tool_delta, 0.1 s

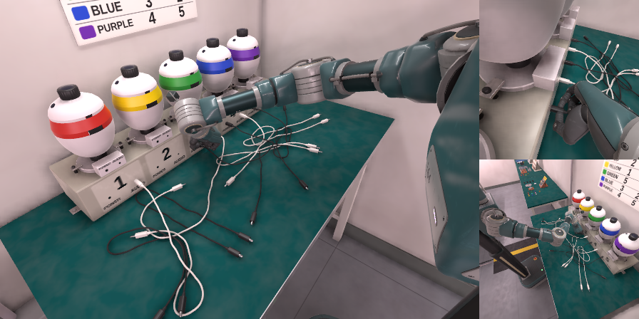R -150 506 703, -40 89 20, 69 15 71, 1, tips 16 36 105, 18 57 108, 6 46 62, -10 43 56, -22 42 50. Base. Camera 538, -2 62 78, 100 3 0

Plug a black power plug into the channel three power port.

R498499500500500500502t500499500i500502500m500500499r500501500l501499501 B500500500
